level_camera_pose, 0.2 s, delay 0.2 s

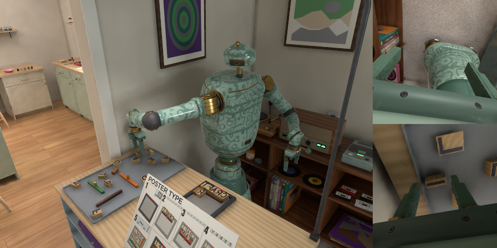R -319 796 1379, 2 100 0, 72 -1 -69, 53. L 609 949 1366, 0 100 0, -76 0 -65, 110. Base. Camera 1711, -2 42 91, 100 4 0
R420699595502600500572499431053 L652737592500600500424500435110 B500500500

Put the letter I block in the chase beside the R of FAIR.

R419705594
